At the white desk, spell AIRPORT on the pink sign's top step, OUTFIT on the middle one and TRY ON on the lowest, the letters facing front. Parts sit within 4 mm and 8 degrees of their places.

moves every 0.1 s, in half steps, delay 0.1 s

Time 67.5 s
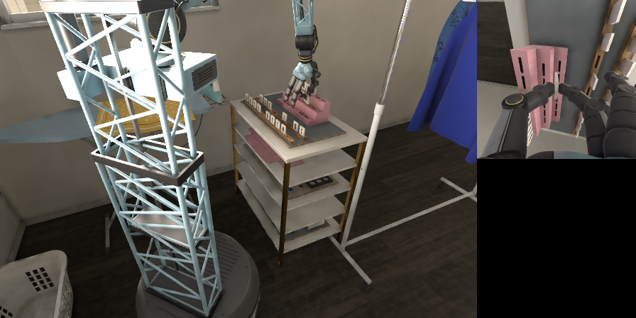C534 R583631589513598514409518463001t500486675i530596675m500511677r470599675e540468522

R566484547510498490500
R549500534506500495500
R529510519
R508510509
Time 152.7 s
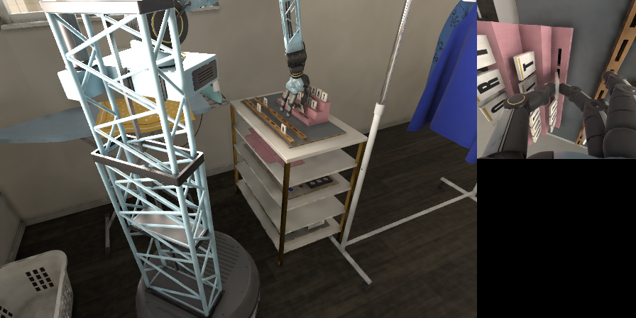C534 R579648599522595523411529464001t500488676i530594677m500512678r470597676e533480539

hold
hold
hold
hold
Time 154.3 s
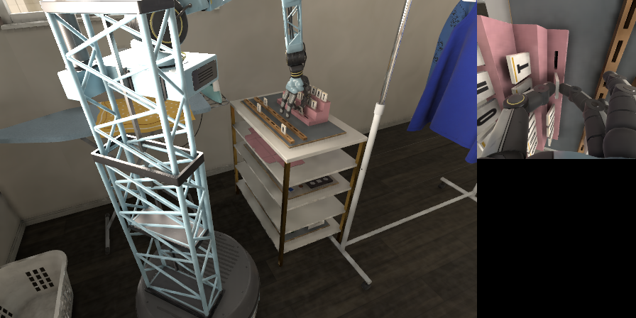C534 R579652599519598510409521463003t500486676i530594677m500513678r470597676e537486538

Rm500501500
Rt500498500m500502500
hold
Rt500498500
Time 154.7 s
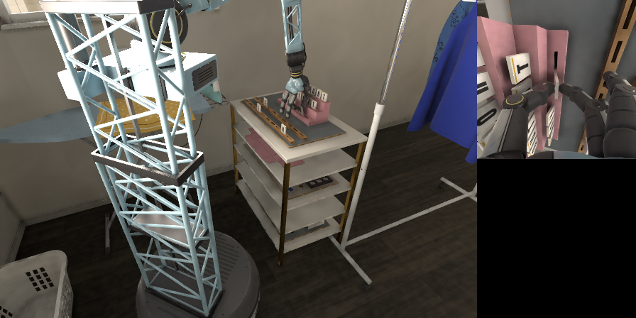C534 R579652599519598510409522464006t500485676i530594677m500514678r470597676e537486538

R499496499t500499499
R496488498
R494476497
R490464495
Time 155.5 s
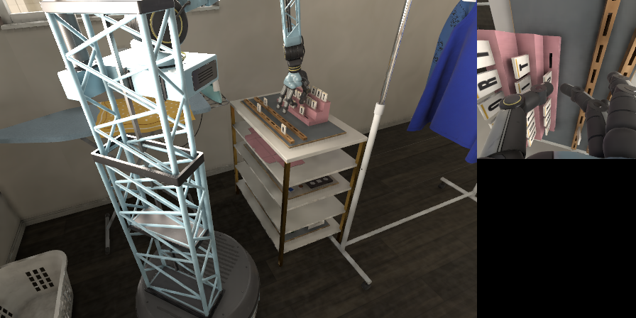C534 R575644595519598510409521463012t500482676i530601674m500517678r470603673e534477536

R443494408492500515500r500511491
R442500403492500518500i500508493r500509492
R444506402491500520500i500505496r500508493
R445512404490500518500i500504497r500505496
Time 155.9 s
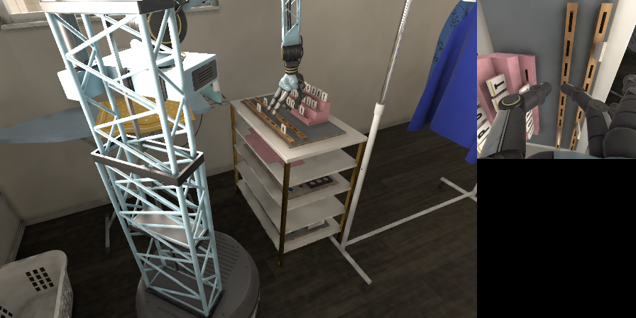C534 R563642575509599505408510463015t500480676i530621659m500518678r470620662e537469527

R446520408491500514500r500505496
R450526418495500510500r500502498
R462528437
R477528461r500501498
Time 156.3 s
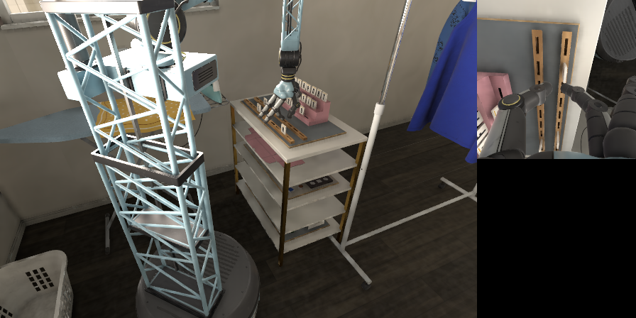C534 R553646557501600501407501462015t500480676i530625657m500518678r470623658e541468520

R489522483r500503497
hold
hold
hold
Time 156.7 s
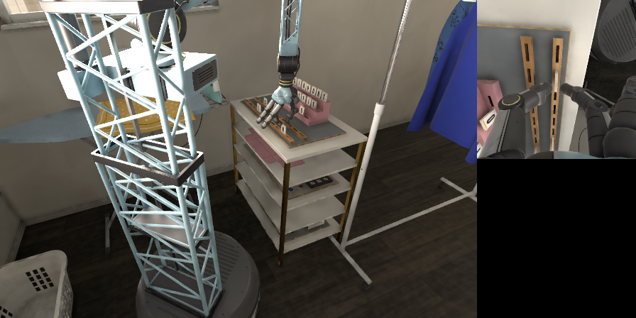C534 R551649554500600500407500463015t500480676i530625657m500518678r470622660e541470521

R501510501
R501522501t500502500m500498500r500502498
R500528500t500505500m500494500
R497526500
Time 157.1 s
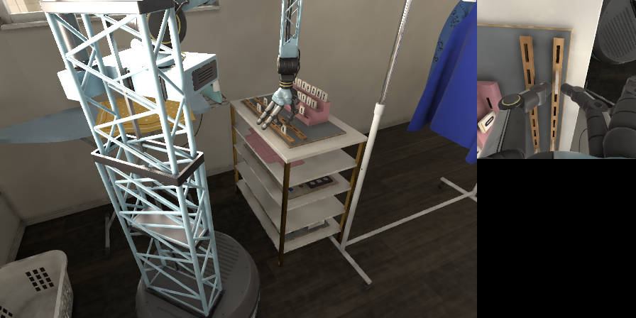C534 R552652554500600500407500463014t500481676i530625657m500517678r470622659e541471522

R499518499t500505500m500494500r500503497
R500510500t500505500m500494500
R501504499t500505500m500494500
R500502500t500502499m500496498r500503497
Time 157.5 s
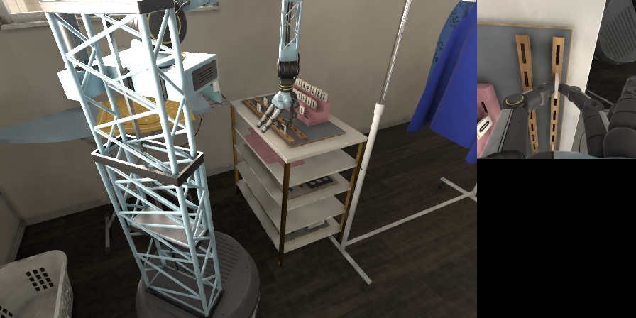C534 R551655554500600500407500463003t500486676i530625657m500512679r470621660e542475524

Rt500504498i500497502m500492496r500501499
Rt500506496i500493506m500487493r500497503
Ri500492506m500488494r500494505
Rt500508497i500492506m500487495r500492506
R500498500i500492506m500488495r500492506
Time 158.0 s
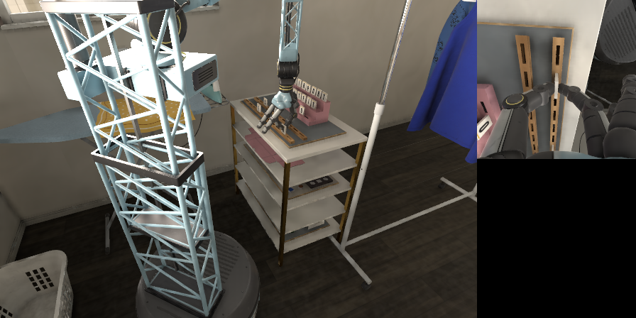C534 R551655554500600500407500463001t500486675i530619662m500510678r470617663e542475525

R500490500i500492505r500494504
R500480500499500501500i500492505r500496503
R500464500i500492505
R506456503500500500500i500492505r500497502
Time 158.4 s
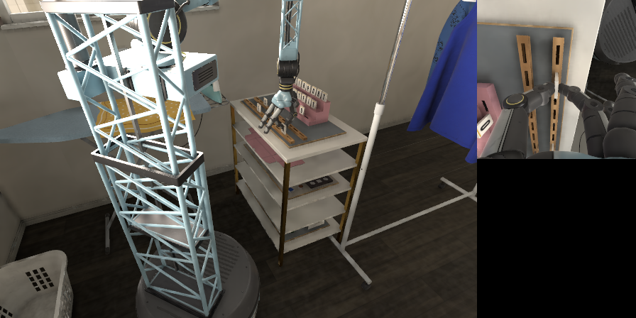C534 R551654554500600500407500462001t500486675i530609669m500511678r470609669e542473523

R525458529504500496500i500492505r500499501
R548470554509500492500i500492504
R570480577515498486500
R578490583519498482500
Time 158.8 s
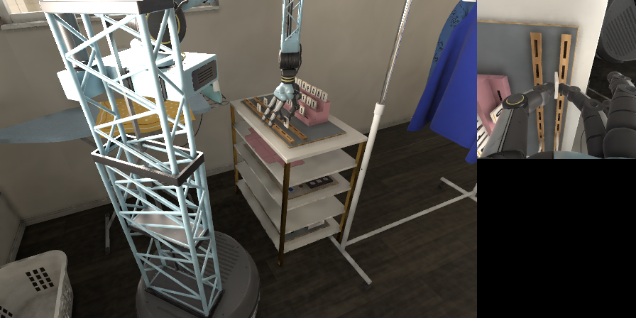C534 R554646557502600502407502462001t500487675i530601673m500511678r470608670e541468520

R581496586522498479500i500497501
R581502586522498477500
R577510582520498478500
R569518573516498482500
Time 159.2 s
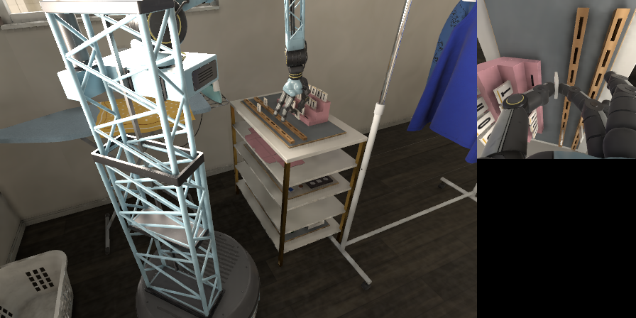C534 R570645574513598514409517463001t500487675i530596676m500511678r470606671e537471528

R552520550510498490500
R536520529
hold
R503506506
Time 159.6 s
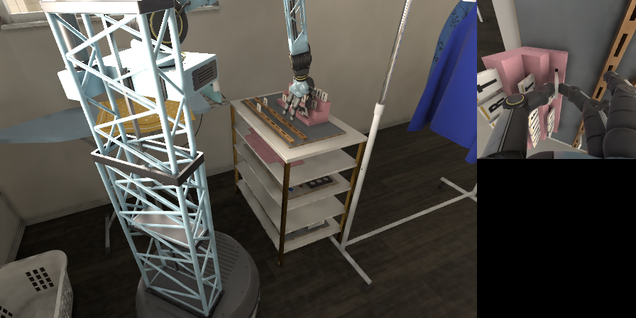C534 R583648588521595523411529464001t500487675i530595676m500511678r470606671e536478534

hold
hold
hold
hold
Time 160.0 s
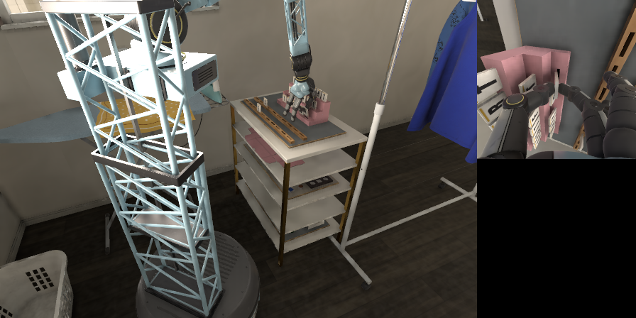C534 R584649588522595524412529464001t500487675i530595676m500511678r470606671e536479535

R494502497500500497500
R493504496502500496500
R492506494
R493508493
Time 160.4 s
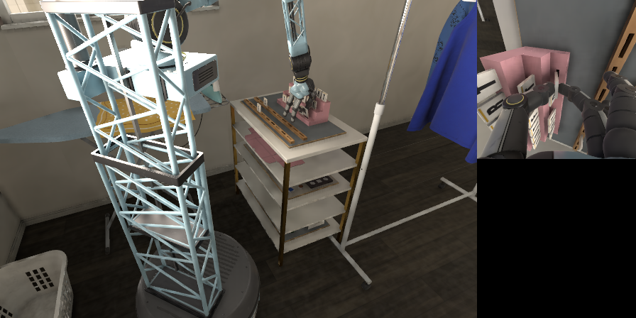C534 R583649588523594524412531464001t500487675i530595676m500511678r470606671e533479539

R500508489498500504500
R506506492496502507500
R514504503483504508500
R509506516474506508500t500505498m500490496r500501499
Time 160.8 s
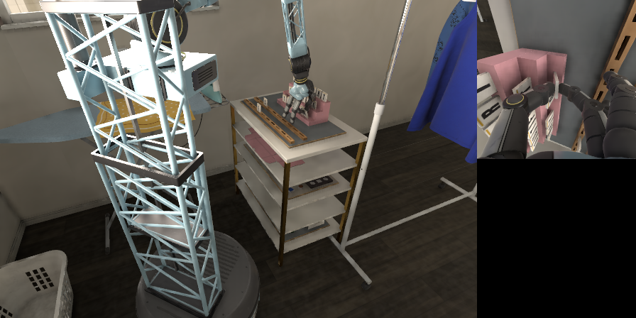C534 R582651587522595524412530464001t500487675i530595676m500511678r470606671e535480536

R504502519480504505500t500502500m500497499
R496502507t500499500m500501500r500501500
R496500498
R499500496t500499500m500501500
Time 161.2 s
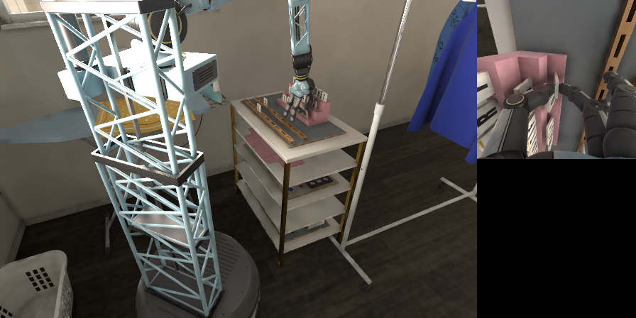C534 R584652589519598511410521463002t500486676i530595676m500511678r470604673e542484530

hold
R500500500t500498500m500502500r500499501
Rt500498499r500501500
Rt500498499r500499501
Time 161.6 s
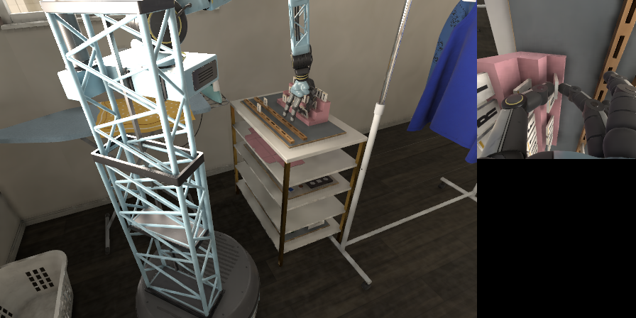C534 R583652588519598511410521463005t500485676i530595676m500513679r470606671e542484530

Rm500501500r500499500
Rr500501500
R497492500r500501499
R496484498
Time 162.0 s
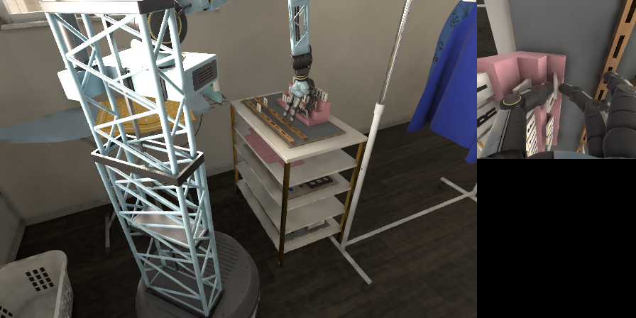C534 R583652588519598511410521463008t500482675i530595676m500514678r470604673e542484530

R492470497
R487458495t500499501i500512494m500503500r500509494
R479436501497502503500t500495501i500517491m500506500r500513491
R470418506497502506500t500491501i500517490m500509500r500513491
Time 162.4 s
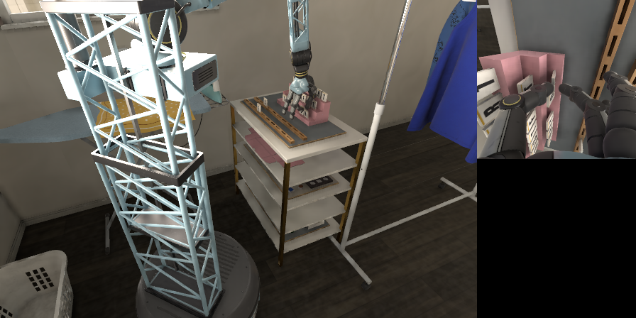C534 R582647588519598511410522463009t500482675i530597675m500515678r470607671e540479529

R459406514494500511500t500488500i500516489m500511499r500509493
R450404520491500514500t500488500i500514490m500512500r500506495
R445402529490500518500
R441404534490500518500i500506495m500505500r500504496
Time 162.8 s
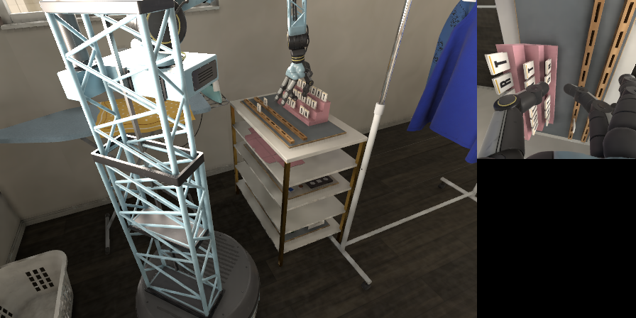C534 R574629590513599507408515463031t500472676i530618662m500526678r470620661e539467522

R438408534491500517500r500503497
R437414535492500515500
R441426534494500511500i500503497r500505496
R448444530
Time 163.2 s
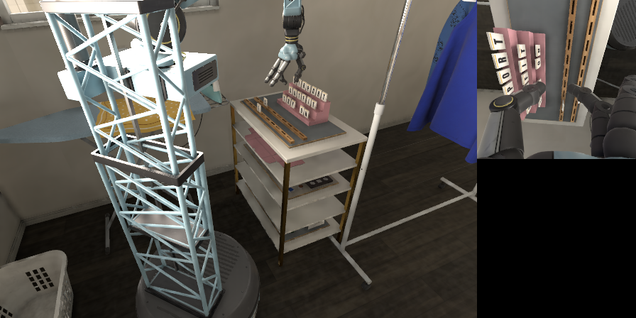C534 R561611596503600501407503462040t500467676i530622660m500531678r470621660e536459517

R463472522r500503497
R476494515
R490504507i500504496
hold
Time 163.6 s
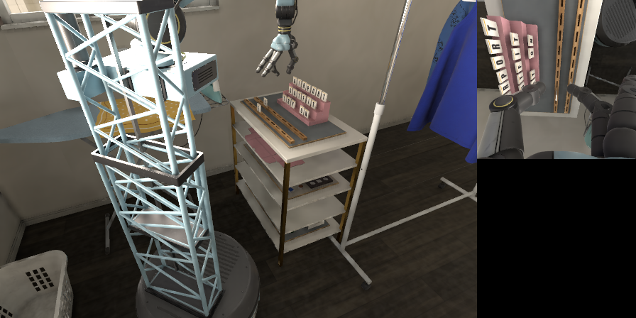C534 R553604600501600500407501462040t500467676i530622660m500531678r470625657e533455519

hold
hold
Ri500505496
hold
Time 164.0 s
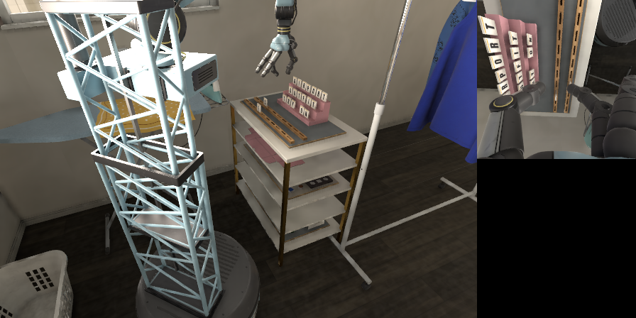C534 R553604601501600500407500462040t500467676i530622660m500531678r470625657e533455519

Ri500503497
hold
hold
hold
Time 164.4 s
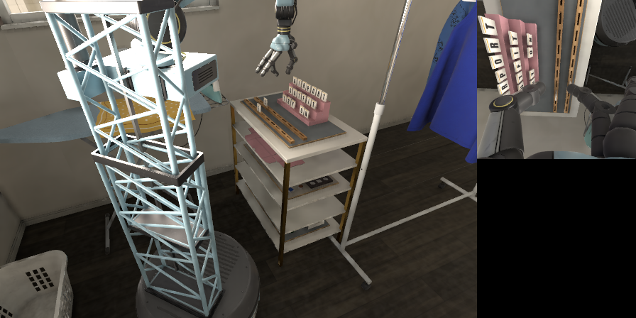C534 R553604601501600500407500462040t500467676i530625656m500531678r470625657e533455519

hold
hold
hold
hold
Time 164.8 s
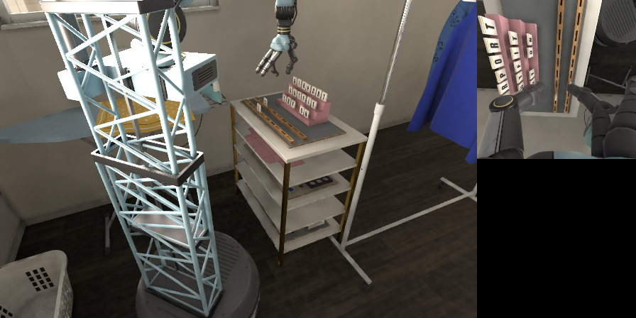C534 R553604601501600500407500462040t500467676i530625656m500531678r470625657e533455519

hold
hold
hold
hold
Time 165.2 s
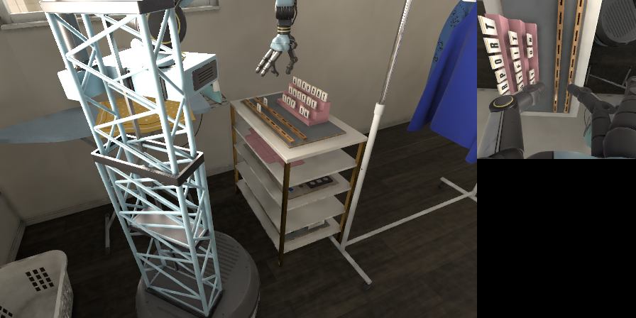C534 R553604601501600500407500462040t500467676i530625656m500531678r470625657e533455519

done
